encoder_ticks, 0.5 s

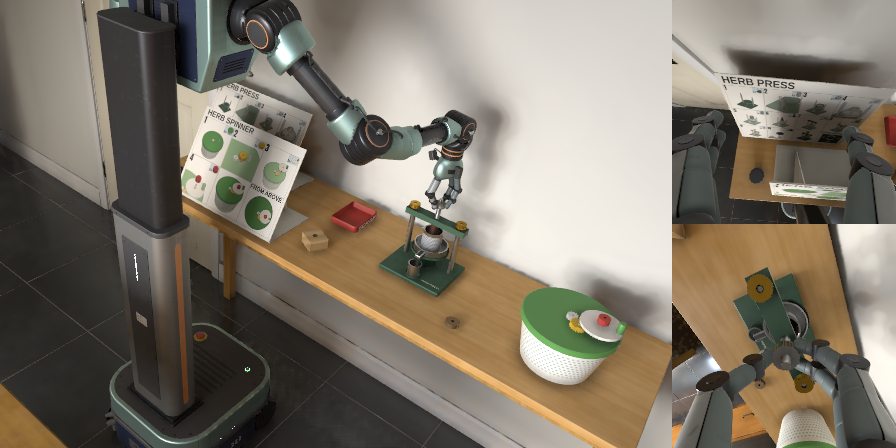R joints 12 45 72 44 -90 8, 447 -552 1003, -1 0 -100, 94 -34 -1, 19, tips 0 -19 145, 12 18 146, -12 18 146. L joints -3 10 139 7 -106 100, 440 260 1162, 50 2 -87, 5 -100 0, 126, tips 0 75 145, 12 -74 147, -12 -74 147. Torso joints 930. Base. Camera -927 -1119 1862, 69 46 -55, 60 -79 10
2182,2561,2872,2548,1027,2136,19,0,-19,145,12,18,146,-12,18,146,2013,2159,3631,2129,845,3181,126,0,75,145,12,-74,147,-12,-74,147,930,0,0,2048

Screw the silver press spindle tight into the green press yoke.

2180,2563,2871,2553,1037,2873,5,0,9,130,12,-2,137,-12,-3,137,2014,2156,3630,2126,844,3178,126,0,75,145,12,-74,147,-12,-74,147,930,0,0,2048
